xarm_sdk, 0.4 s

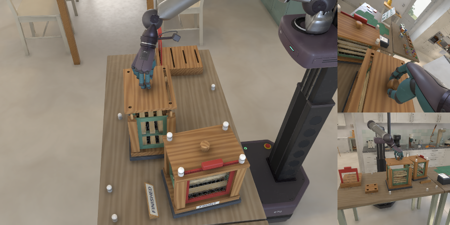R 715 100 1139, -1 0 -100, 42 91 -1, 22, tips 14 28 124, 24 63 125, 7 66 125, -10 43 56, -22 42 51. Base. Camera 738 1017 1915, -8 -69 -72, -99 11 0
arm.set_servo_cartesian([714.6, 100.0, 1138.8, -179.7, -0.4, 155.3])
arm.set_gripper_position(195)
arm.move_thumb(14.0, 27.6, 124.0)
arm.move_index(23.6, 63.3, 125.3)
arm.move_middle(6.5, 66.0, 124.8)
arm.move_ring(-9.8, 43.0, 55.7)
arm.move_little(-21.8, 41.8, 50.9)
base.move(0.0, 0.0, 0.0)

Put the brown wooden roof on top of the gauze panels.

arm.set_servo_cartesian([715.1, 100.3, 1128.3, -180.3, -0.1, 155.4])
arm.set_gripper_position(63)
arm.move_thumb(17.0, 49.5, 117.0)
arm.move_index(21.8, 51.2, 121.3)
arm.move_middle(6.3, 55.9, 120.8)
arm.move_ring(-9.9, 43.2, 55.6)
arm.move_little(-21.5, 41.8, 50.9)
base.move(0.2, -0.1, 0.0)
